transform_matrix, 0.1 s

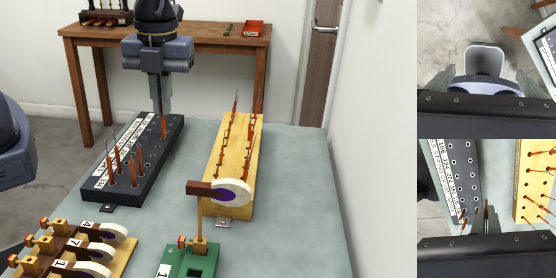R 328 -443 147, 0 0 -100, 66 -76 0, 5. L 377 -5 286, 0 0 -100, 0 -100 0, 110. Camera 23 -953 417, 54 68 -50, 78 -63 0
right matrix: 0.755 0.655 0.003 0.328 0.655 -0.755 0.001 -0.443 0.003 0.001 -1.000 0.147; gripper: 0.005
left matrix: 1.000 0.000 -0.003 0.377 0.000 -1.000 0.002 -0.005 -0.003 -0.002 -1.000 0.286; gripper: 0.110

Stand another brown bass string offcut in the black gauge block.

right matrix: 0.756 0.655 -0.001 0.290 0.655 -0.756 0.005 -0.414 0.003 -0.004 -1.000 0.129; gripper: 0.000
left matrix: 1.000 0.001 -0.002 0.378 0.001 -1.000 0.000 -0.005 -0.002 0.000 -1.000 0.286
